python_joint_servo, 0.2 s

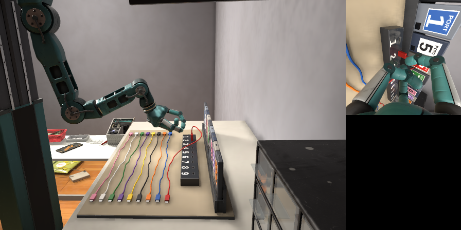R joints -21 6 108 8 -91 31, 543 155 76, 84 8 -53, 53 -31 79, 18, tips 0 27 102, 11 6 140, -11 6 139. Torso joints 731. Base. Camera 759 -858 436, -23 93 -27, 97 24 -3
arm.servo_j([-0.361, 0.112, 1.877, 0.134, -1.596, 0.542])
arm.gripper.move(0.018)
arm.move_thumb(0.000, 0.027, 0.102)
arm.move_index(0.011, 0.006, 0.140)
arm.move_middle(-0.011, 0.006, 0.139)
torso.move(0.731)
base.move(0.000, 0.000, 0.000)

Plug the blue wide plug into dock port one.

arm.servo_j([-0.345, 0.145, 1.866, 0.242, -1.624, 0.685])
arm.gripper.move(0.016)
arm.move_thumb(0.000, 0.027, 0.101)
arm.move_index(0.009, 0.005, 0.141)
arm.move_middle(-0.009, 0.005, 0.140)
